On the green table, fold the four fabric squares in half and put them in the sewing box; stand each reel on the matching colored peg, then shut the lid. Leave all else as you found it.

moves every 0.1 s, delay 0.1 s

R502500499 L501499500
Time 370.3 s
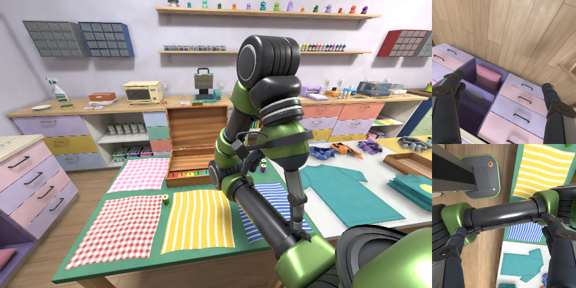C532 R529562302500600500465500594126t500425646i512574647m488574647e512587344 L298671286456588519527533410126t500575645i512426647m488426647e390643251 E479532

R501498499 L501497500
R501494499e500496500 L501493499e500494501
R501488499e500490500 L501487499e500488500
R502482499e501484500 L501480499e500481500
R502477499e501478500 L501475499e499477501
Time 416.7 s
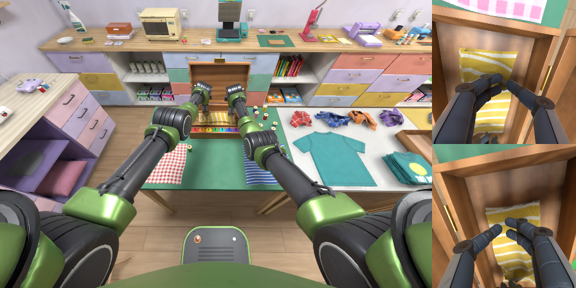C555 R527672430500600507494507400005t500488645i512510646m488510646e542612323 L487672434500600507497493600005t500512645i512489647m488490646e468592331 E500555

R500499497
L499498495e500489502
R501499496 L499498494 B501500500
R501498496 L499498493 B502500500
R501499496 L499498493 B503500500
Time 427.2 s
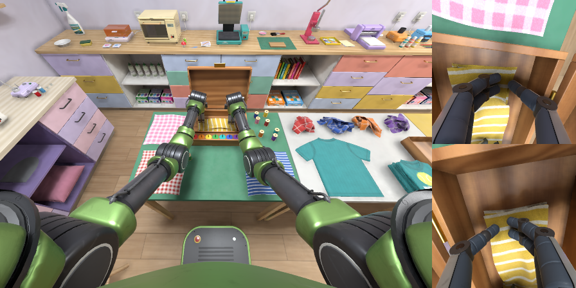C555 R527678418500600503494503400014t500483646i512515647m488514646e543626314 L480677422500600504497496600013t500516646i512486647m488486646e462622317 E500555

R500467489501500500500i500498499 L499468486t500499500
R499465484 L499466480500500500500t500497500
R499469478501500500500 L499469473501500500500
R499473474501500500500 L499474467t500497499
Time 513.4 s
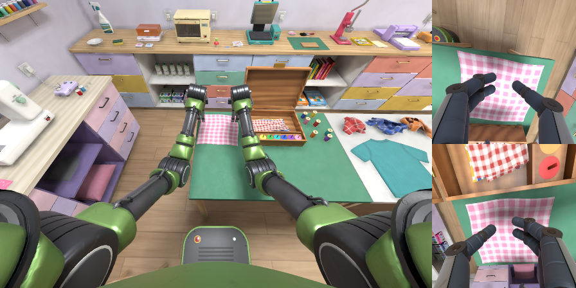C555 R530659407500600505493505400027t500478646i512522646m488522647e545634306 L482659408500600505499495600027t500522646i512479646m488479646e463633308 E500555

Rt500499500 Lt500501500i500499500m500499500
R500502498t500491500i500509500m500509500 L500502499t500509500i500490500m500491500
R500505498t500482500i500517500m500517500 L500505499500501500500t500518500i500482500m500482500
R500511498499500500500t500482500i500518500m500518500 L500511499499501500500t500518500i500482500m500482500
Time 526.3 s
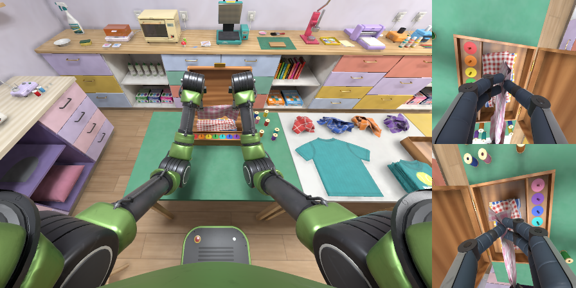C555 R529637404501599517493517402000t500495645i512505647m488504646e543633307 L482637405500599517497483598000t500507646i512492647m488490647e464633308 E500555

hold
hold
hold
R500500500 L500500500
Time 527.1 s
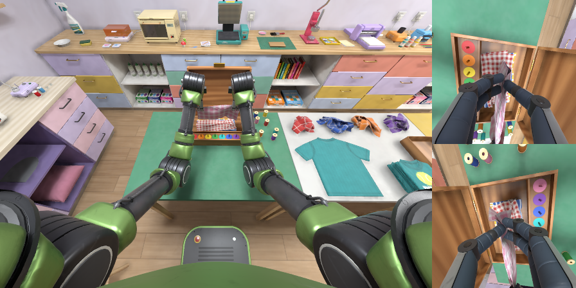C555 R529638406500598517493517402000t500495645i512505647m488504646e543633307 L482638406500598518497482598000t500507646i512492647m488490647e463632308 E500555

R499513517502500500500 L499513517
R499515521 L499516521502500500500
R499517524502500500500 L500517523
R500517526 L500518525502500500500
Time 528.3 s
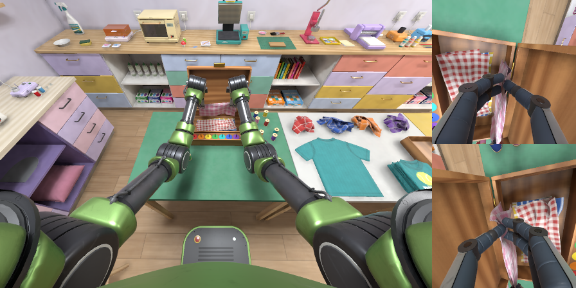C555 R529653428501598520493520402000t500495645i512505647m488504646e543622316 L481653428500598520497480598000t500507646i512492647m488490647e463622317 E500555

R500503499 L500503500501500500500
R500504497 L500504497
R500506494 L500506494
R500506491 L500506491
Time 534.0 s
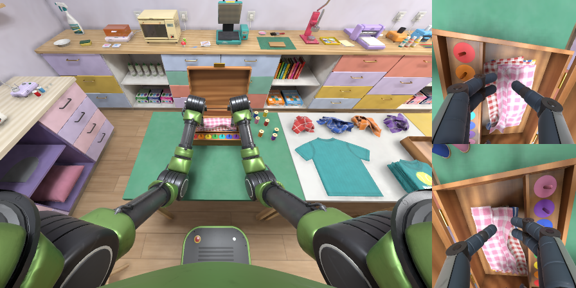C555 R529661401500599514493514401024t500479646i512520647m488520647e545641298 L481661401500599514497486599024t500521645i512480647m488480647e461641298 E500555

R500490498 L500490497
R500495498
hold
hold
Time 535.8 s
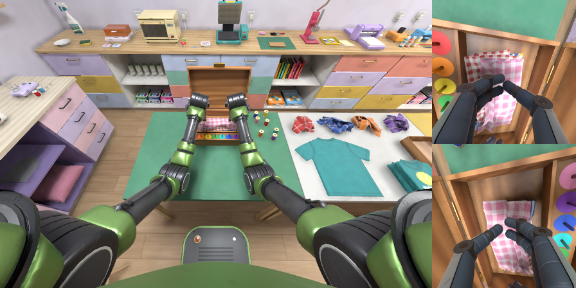C555 R526664411500598518495518402004t500488645i512510646m488510647e543637303 L484664411500598519497481598002t500510645i512490646m488491646e463637303 E500555

R497508510502500500500 L503507510502500500500
R498509508 L503509508
R498510506 L502510507
R499511505 L502512505
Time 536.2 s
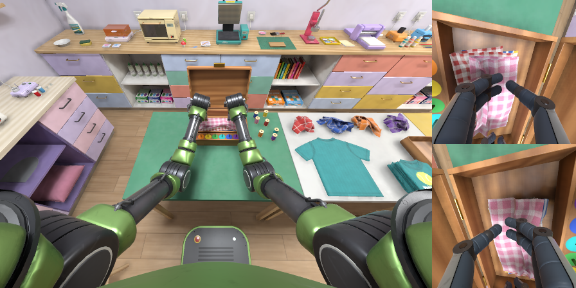C555 R526667415501598520495520402005t500488645i512510646m488510647e543636304 L486667415500598520497480598005t500512645i512489647m488490646e464635305 E500555

R499512504 L502512504
R499513502 L502513502
R500514500 L501513501
R500513499 L500513500
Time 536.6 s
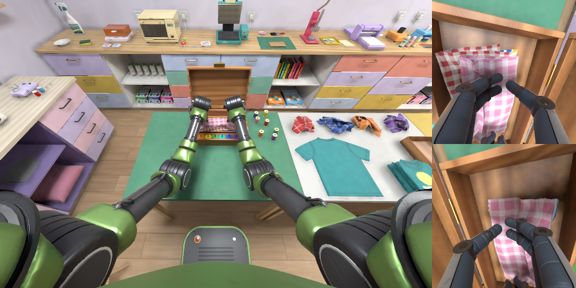C555 R525672417500598520495520402005t500488645i512510646m488510647e543635305 L486672417500598521497479598005t500512645i512489647m488490646e464634305 E500555

R500512499 L500512499
R500508499 L500508499
R500506499 L500505499
hold
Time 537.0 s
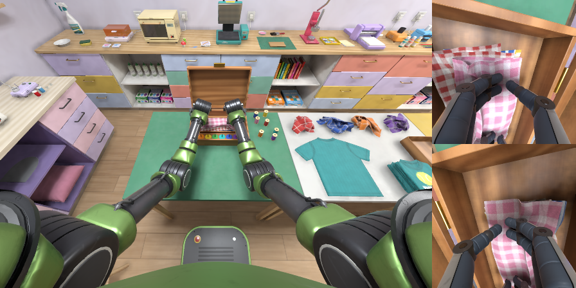C555 R525676417500598520495520402005t500488645i512510646m488510647e543636304 L486677417500598521497479598005t500512645i512489647m488490646e464635305 E500555

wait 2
Ri500502501
hold
R500500500i500503501 L500500500
R500500501 L500500501
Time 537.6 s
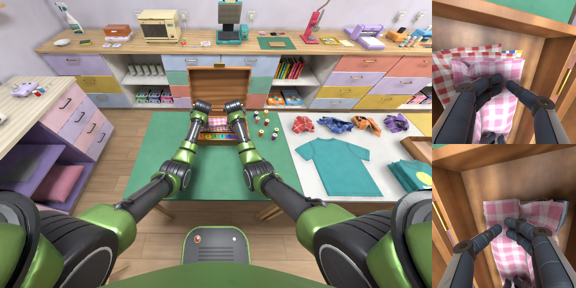C555 R525677417500598520495520402004t500488645i512509646m488510647e543636304 L486677417500598521497479598005t500512645i512490647m488490646e464635305 E500555

R501500503i500503501 L500500503
R501500504i500503501 L499500504
R501500505 L499500505
R500500505i500503501 L499500505i500500499
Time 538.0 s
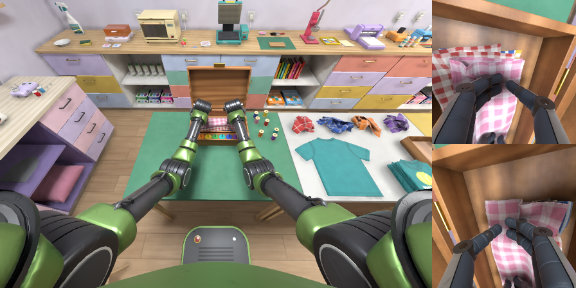C555 R525677419501598520495520402005t500488645i512510646m488510647e543634306 L486677419500598521497479598005t500512645i512490647m488490646e464633307 E500555

R500500504 L500500504
R500500504m500501500 L500500504
R500500504 L499499505i500499500
R500500505 L499499505
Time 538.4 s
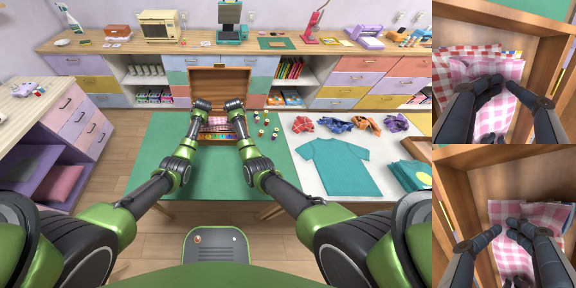C555 R525677421500598520495520402006t500488645i512512647m488511647e543633308 L486677421500598521497479598005t500512645i512490646m488490646e464632309 E500555

R501500504 Li500499501
Ri500500501 L500499502
R500500500 Li500500501
Rm500499500
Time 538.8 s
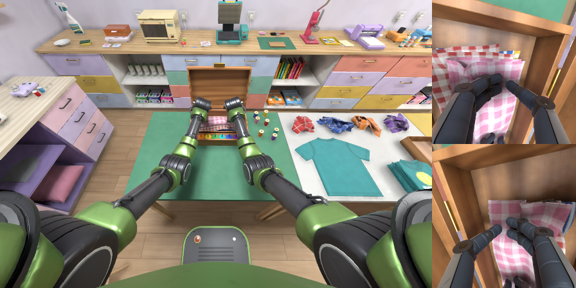C555 R526677422500598520495520402006t500488645i512512647m488511647e543632309 L486677422500598521497479598005t500512645i512489647m488490646e464630310 E500555

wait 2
R500498499t500493500i500507500m500507500 L500497499t500507500i500492500m500493500
R500494499t500486500i500516499m500516499 L500493498t500514500i500483500m500486500
R500487498i500518499m500516499 L500487498i500481499
R500481497t500492500i500516499m500509500 L500481496i500490500
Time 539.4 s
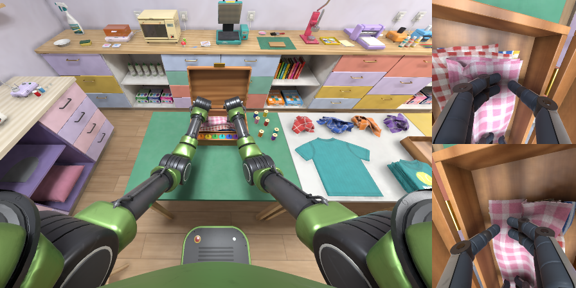C555 R525676422500598520495520402017t500482646i512516647m488516647e543632309 L486676422500598521497479598016t500518645i512483647m488484646e464631309 E500555

R500478494500500500500i500506500 L499478494499500500500i500498500
R501478491499500500500i500498500 L498477491i500502500
R502479487497500500500i500495500m500499500 L495479488497500500500
R504481484495500500500 L493481484496500500500
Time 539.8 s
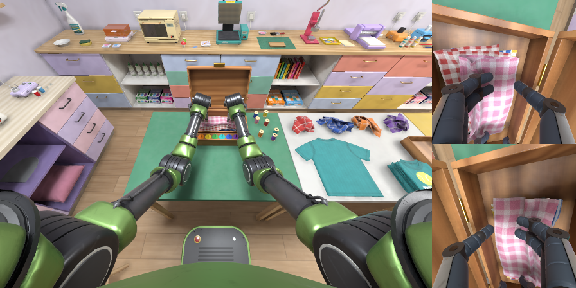C555 R526669420500598520495520402036t500474646i512529646m488525646e543632308 L486669420500598520497480598033t500526645i512474646m488476646e464631309 E500555

R505482482495500500500 L492483482495500500500i500501500
R505483482494500500500 L493484481494500500500
R504485482495500500500 L493485482494500500500
R504486484495500500500 L493486483495500500500
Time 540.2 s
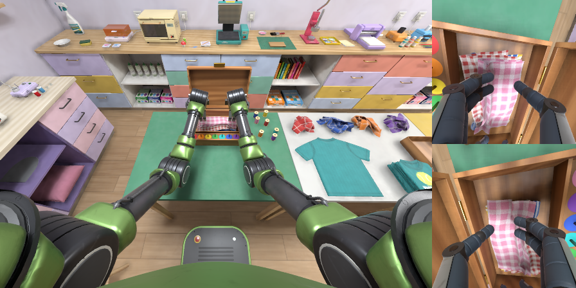C555 R527662414500599513495513401033t500474646i512525646m488525646e543633307 L483662414500599514497486599033t500526645i512475646m488476646e463633308 E500555

R503490487496500500500 L495489487496500500500
R502492491 L496492491
L498496495
R500498497499500500500 L499498497499500500500
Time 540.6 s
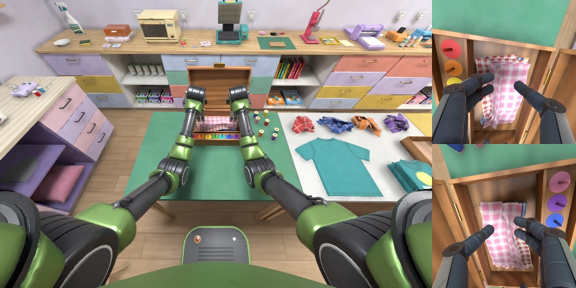C555 R528659410500600509495509401033t500474646i512525646m488525646e544634307 L481659410500600509497491600033t500526645i512475646m488476646e462633307 E500555

hold
R500499499
hold
Rt500504500i500497500m500496500
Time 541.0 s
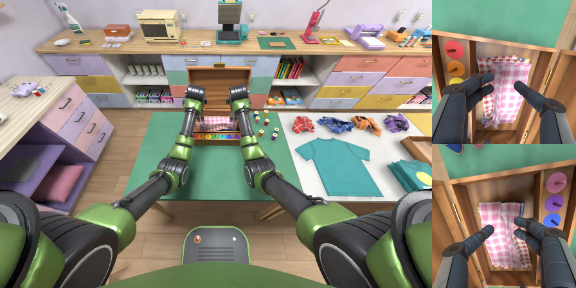C555 R528659409500600508495508400033t500474646i512525646m488525646e544634307 L481659409500600508497492600033t500526645i512475646m488476646e462633307 E500555

R499500500t500512500i500489500m500489500 L498499497
R497501501t500512500i500489500m500489500 L495498495500499500500
R493502502499500500500t500508500i500489500m500489500 L489497491500497500500
R490503504t500505500i500495500m500495500 L484495488500496500500
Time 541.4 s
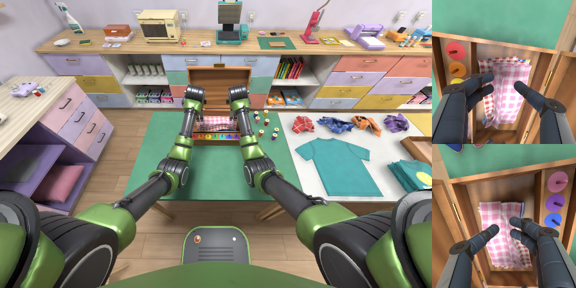C555 R528659410500600508495508400014t500485646i512516646m488516647e544633307 L480658408500600509497491600033t500526645i512475646m488476646e462634307 E500555

R488504505499500500500t500501500i500499500m500499500 L478494483499494500500
R488505505498500499500t500507497i500496498m500496498 L474492480499493499500
R488505505t500501500i500498500m500498500 L470492477499492499500
R488504506498500500500t500506498i500496499m500496499 L469491476499492499500
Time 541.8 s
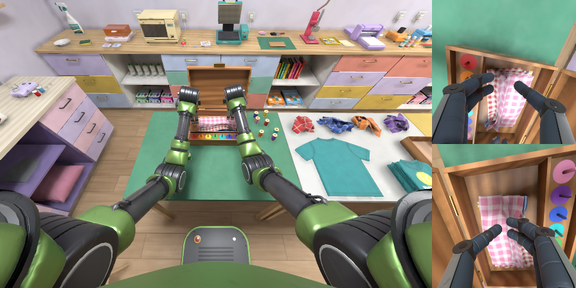C555 R523661412501600505495505400003t500490644i512511646m488510646e541630310 L470656402501600508488492599033t500526645i512475646m488476646e458638302 E500555

R488505506t500509496i500493497m500493497 L468491475499492500500
R488505505499500500500t500498501i500500501m500501501 L468491475499492500500
R489505505499500500500 L468491475498492500500
R489505505498500500500m500504502 L468491475498492500500
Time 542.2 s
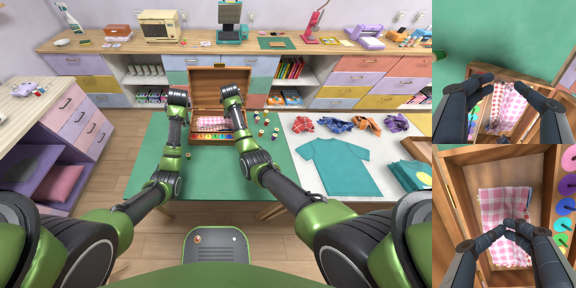C555 R519664414501600503495503400001t500491644i512509646m488509646e539626313 L458653393500600507477494597033t500526645i512475646m488476646e453642298 E500555

R489504506 L469491474499492500500
R488505506499500500500 L470493473499492500500
R488505506499500500500 L471494472499492500500
R488505505 L472494470498492500500
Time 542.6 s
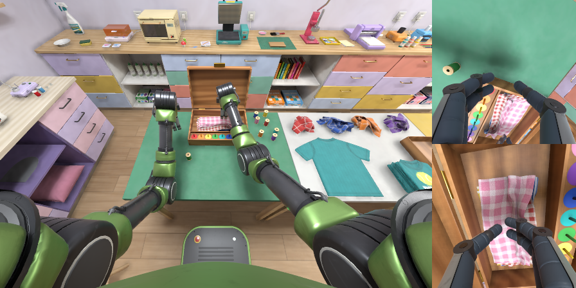C555 R514666417501600501495501400005t500488645i512510647m488511647e536622316 L447650383500600506468495594033t500526645i512475646m488476646e449646293 E500555

R490506504499500500500 L474495469498492500500
R492508502 L474496467499492500500
R495510501499500501500 L475496467499492500500
R497512500 L475496467499492500500
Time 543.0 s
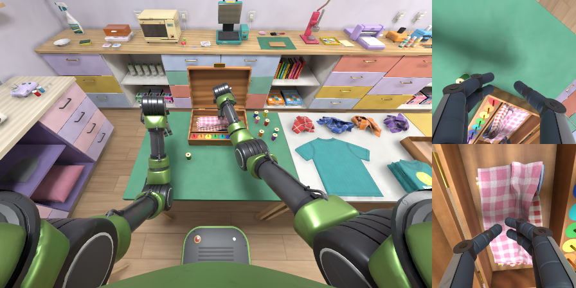C555 R511668419501600500495500400005t500488645i512510647m488511647e535618318 L438649373500600505459496591033t500526645i512475646m488476646e447648289 E500555

R498513499 L476496467499491500500
R498513498 L476497467499491500500
R499512496 L476497467498492500500
R499510494 L476497468498492500500
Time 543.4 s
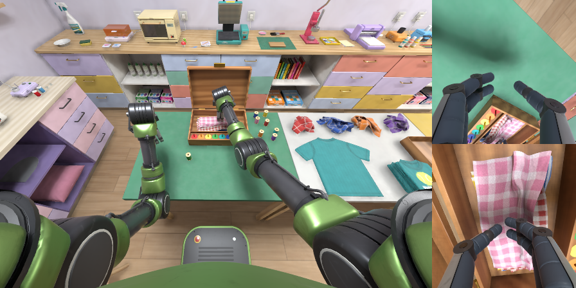C555 R510674419500600499495499400005t500488645i512510647m488511647e534618318 L428648360500600504448497586033t500526645i512475646m488476646e443652281 E500555

R500506491 L476496467499492500500
R500503488 L475496466499492500500
R501501485 L475496466499492500500
R501501484 L475497467498492500500
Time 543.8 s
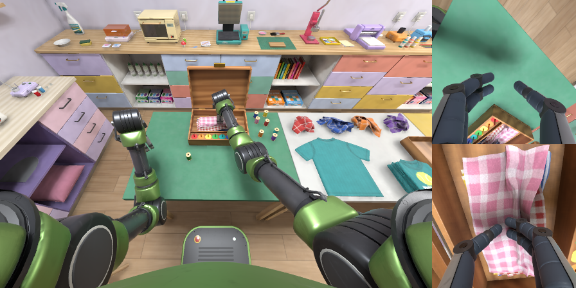C555 R510676415500600500495500400005t500488645i512510647m488511647e535622315 L418647348500600502440498580033t500526645i512475646m488476646e441654275 E500555

R501500484 L476497468499492500500
R500500484 L476497468499492500500
R501500483 L477497468499492500500
R501499484 L478496469499492500500
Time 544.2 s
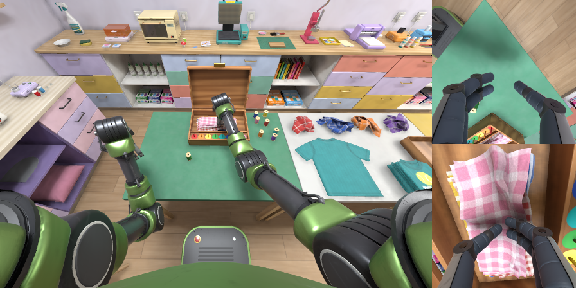C555 R510676410500600500495500400005t500488645i512510647m488511647e535627311 L410646338501600502433499574033t500526645i512475646m488476646e439655271 E500555

R501499484 L481497473499493500500
R501499486 L484497478499495501500
R501500488 L489498485499496501500
R501500492 L493498490
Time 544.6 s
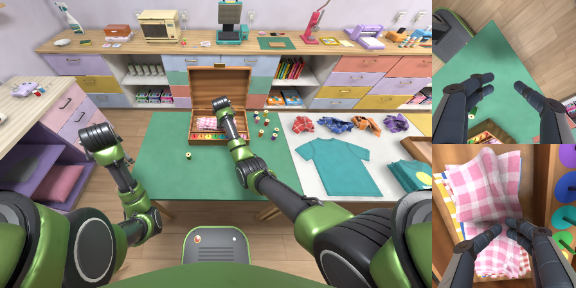C555 R510676405500600500495500400005t500488645i512510647m488511647e536633306 L403645329500600501427500568033t500526645i512475646m488476646e437656267 E500555

hold
R501499498 L500499497
hold
hold
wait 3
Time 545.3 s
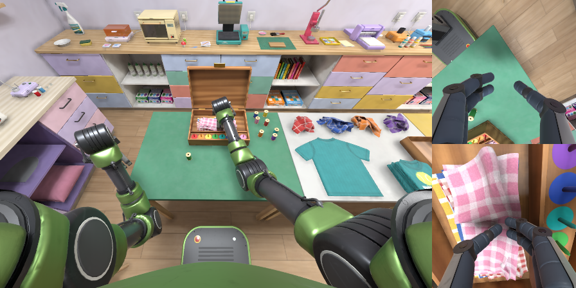C555 R510676404500600499495499400005t500488645i512510647m488511647e536633305 L402645328500600500426500567033t500526645i512475646m488476646e437657266 E500555

R502499499
L502499499
hold
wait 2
R501495499t500496500i500505500m500504500
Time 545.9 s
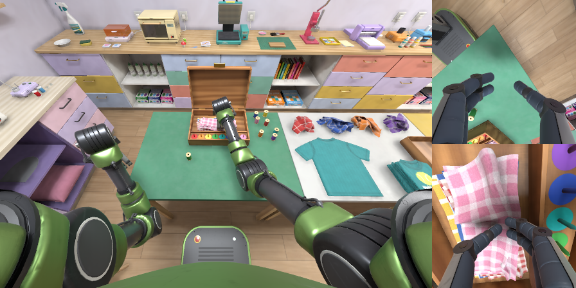C555 R510676404500600499495499400005t500488645i512510647m488511647e537634305 L402645328500600500426500567033t500526645i512475646m488476646e437657266 E500555

R501489498t500488500i500513500m500512500
R501480498t500480500i500521500m500520500
R500474498t500480500i500520500m500520500
R500470495
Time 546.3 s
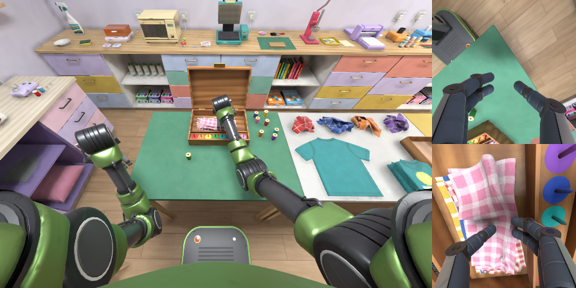C555 R510670403500600500495500400039t500471646i512527647m488527647e536633305 L402645328500600500426500567033t500526645i512475646m488476646e437657266 E500555

R500470492
R501471487
R501474483
R501478478
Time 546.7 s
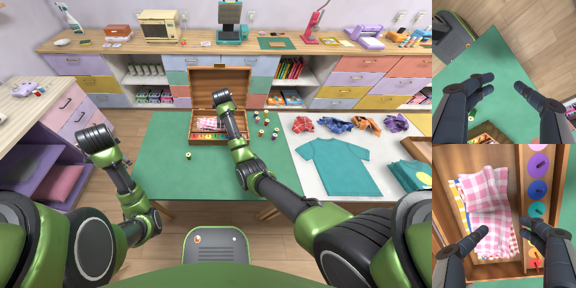C555 R510660400500600500495500400052t500465646i512534647m488534647e536634305 L402645328500600500426500567033t500526645i512475646m488476646e437657266 E500555

R501483475
R501489472
R501493471
R501496476
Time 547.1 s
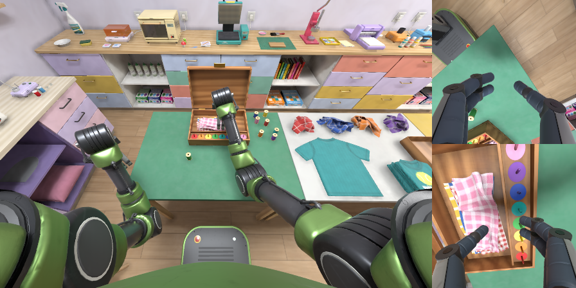C555 R510656391500600500495500400052t500464646i512534647m488534647e536637301 L402645328500600500426500567033t500526645i512475646m488476646e437657266 E500555

R501498483
R501498491
R501499495
hold
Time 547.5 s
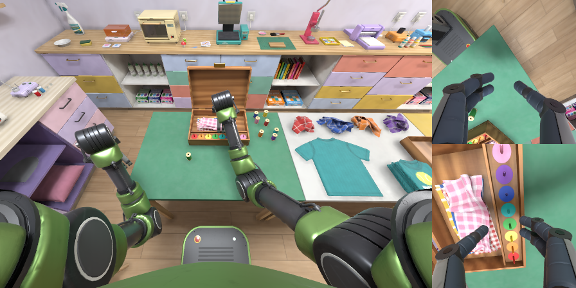C555 R510655386500600500495500400052t500464646i512534647m488534647e537640297 L402645328500600500426500567033t500526645i512475646m488476646e437657266 E500555

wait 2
R502500501
R504501504
R507503508
R509504512
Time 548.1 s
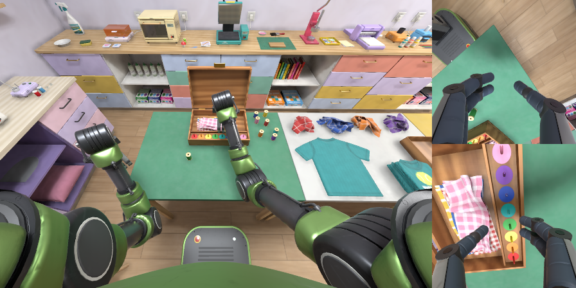C555 R511655387500600499495499400052t500464646i512534647m488534647e537640298 L402645328500600500426500567033t500526645i512475646m488476646e437657266 E500555

R511505515
R512506517
R512506518
R513506518
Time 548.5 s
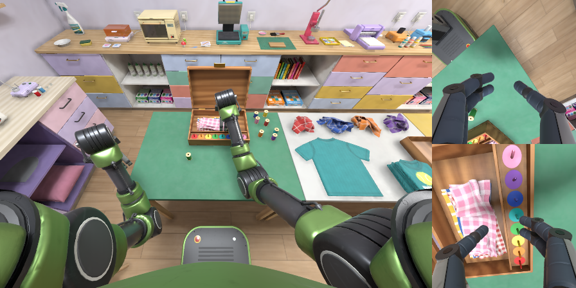C555 R514658393500600499495499400052t500464646i512534647m488534647e538637301 L402645328500600500426500567033t500526645i512475646m488476646e437657266 E500555

R513506517
R513506517
R512506517
R512506517
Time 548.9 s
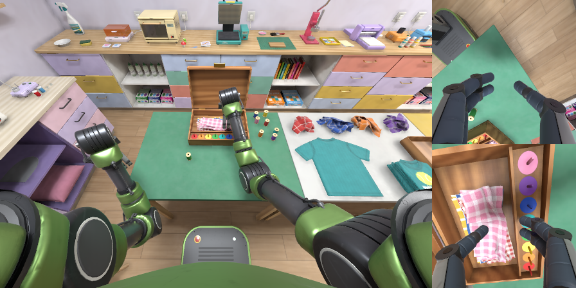C555 R519660399500600499495499400052t500464646i512534647m488534647e540635305 L402645328500600500426500567033t500526645i512475646m488476646e437657266 E500555

R511507516
R511510514
R509514512
R507516510
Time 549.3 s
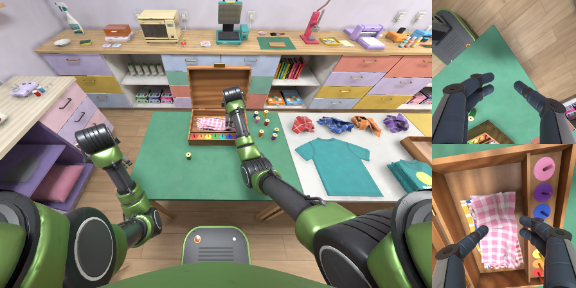C555 R523664405500600499495499400052t500464646i512534647m488534647e542632308 L402645328500600500426500567033t500526645i512475646m488476646e437657266 E500555

R505519507
R504520505
R503520503
R502518501
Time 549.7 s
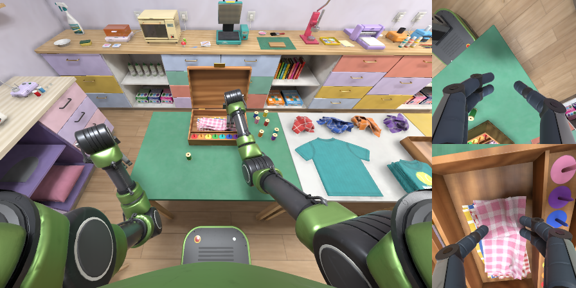C555 R524671408500600499495499400052t500464646i512534647m488534647e542632308 L402645328500600500426500567033t500526645i512475646m488476646e437657266 E500555

R501514499
R501509499
R501504499
hold
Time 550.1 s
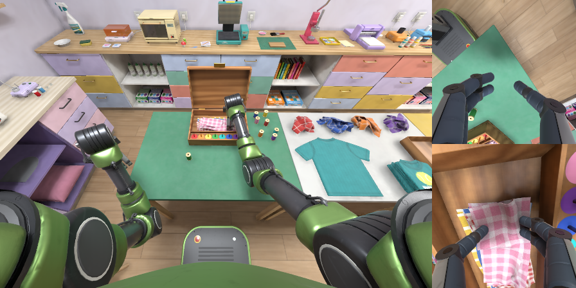C555 R525676409500600499495499400052t500464646i512534647m488534647e543633308 L402645328500600500426500567033t500526645i512475646m488476646e437657266 E500555

hold
hold
R500501499
R500503499
R500504499
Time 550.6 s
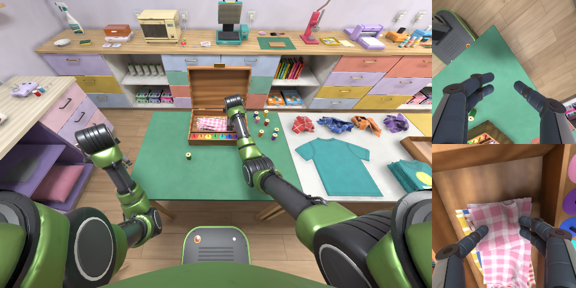C555 R525676409500600499495499400052t500464646i512534647m488534647e543633308 L402645328500600500426500567033t500526645i512475646m488476646e437657266 E500555

R501503499
R501502499
hold
hold
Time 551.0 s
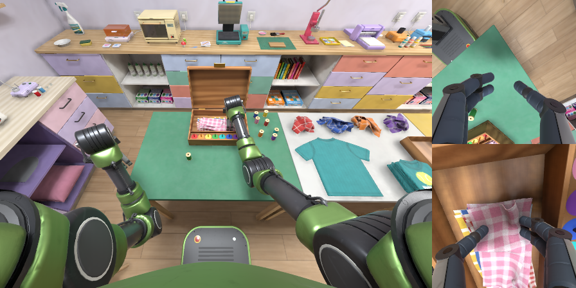C555 R525677409500600500495500400052t500465646i512534647m488534647e543633307 L402645328500600500426500567033t500526645i512475646m488476646e437657266 E500555

Rt500495500
Rt500477500
hold
hold
hold
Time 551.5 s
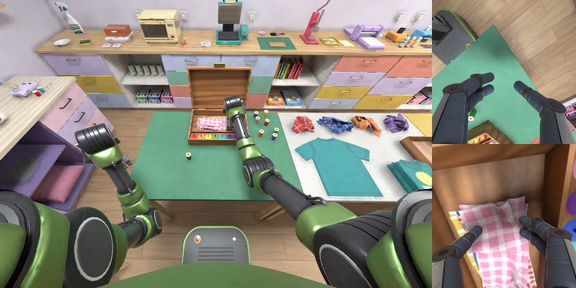C555 R525678409500600500495500400071t500446646i512534647m488534647e543633307 L402645328500600500426500567033t500526645i512475646m488476646e437657266 E500555

hold
hold
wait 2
R501496499
R501492499
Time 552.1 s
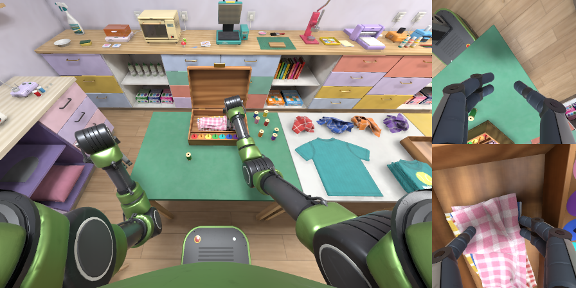C555 R525677409500600500495500400075t500442646i512534647m488534647e543633307 L402645328500600500426500567033t500526645i512475646m488476646e437657266 E500555

R501485499
R500479499
R500475499
R501473498
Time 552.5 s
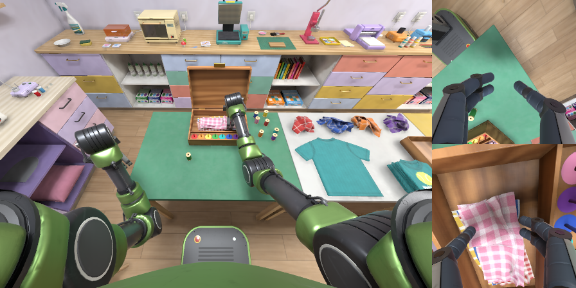C555 R525671409500600500495500400075t500442646i512534647m488534647e543632308 L402645328500600500426500567033t500526645i512475646m488476646e437657266 E500555

R502474497
R503474496
R503474495
R503473494
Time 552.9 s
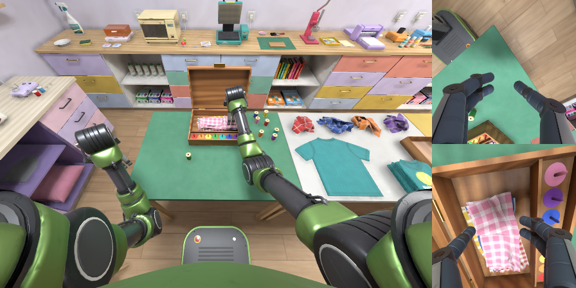C555 R525662408500600500495500400075t500442646i512534647m488534647e542631309 L402645328500600500426500567033t500526645i512475646m488476646e437657266 E500555

R503474494
R503475495
R503480496
R502486497
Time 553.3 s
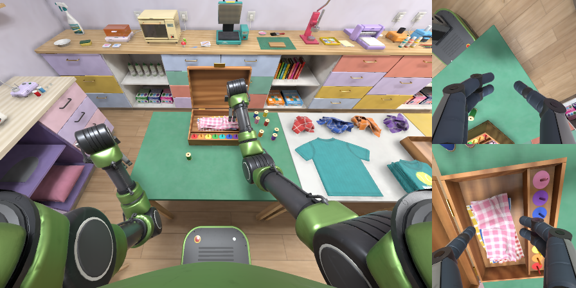C555 R526654406500600500495500400075t500442646i512534647m488534647e542630310 L402645328500600500426500567033t500526645i512475646m488476646e437657266 E500555

hold
hold
R501499499
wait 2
R498500496t500508500i500498500m500498500
